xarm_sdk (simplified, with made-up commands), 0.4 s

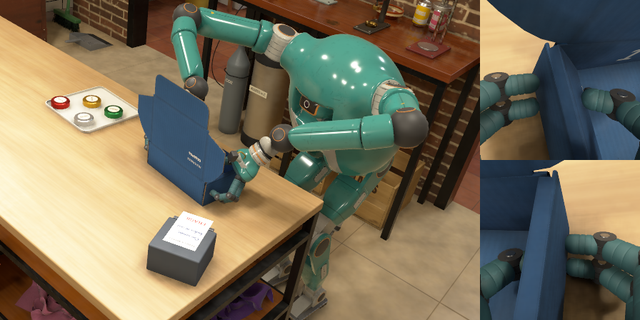R 657 -116 813, 69 23 -68, 19 -97 -12, 10, tips 0 -16 129, 12 11 131, -12 12 132. L 639 105 843, 60 -39 -70, -23 -92 31, 33, tips 0 26 130, 12 -24 130, -12 -24 131. Base. Camera 1459 979 1716, -61 -58 -54, -75 64 15
right.set_servo_cartesian([656.9, -115.6, 813.4, -169.7, -45.9, 3.8])
right.set_gripper_position(70)
right.move_thumb(0.0, -16.0, 129.4)
right.move_index(11.5, 11.3, 130.6)
right.move_middle(-11.5, 11.6, 131.8)
left.set_servo_cartesian([639.1, 105.0, 843.3, 155.8, -39.9, 2.4])
left.set_gripper_position(223)
left.move_thumb(0.0, 25.9, 129.9)
left.move_index(11.5, -24.1, 130.4)
left.move_middle(-11.5, -24.5, 130.6)
base.move(0.0, 0.0, 0.0)

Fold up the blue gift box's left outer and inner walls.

right.set_servo_cartesian([657.8, -117.1, 803.5, -169.4, -47.5, 4.1])
right.set_gripper_position(57)
right.move_thumb(0.0, -15.9, 129.4)
right.move_index(11.5, 7.8, 128.9)
right.move_middle(-11.5, 10.6, 130.8)
left.set_servo_cartesian([616.1, 108.6, 897.2, 155.8, -26.7, 8.9])
left.set_gripper_position(214)
left.move_thumb(0.0, 25.5, 129.5)
left.move_index(11.5, -24.5, 129.7)
left.move_middle(-11.5, -24.6, 130.8)
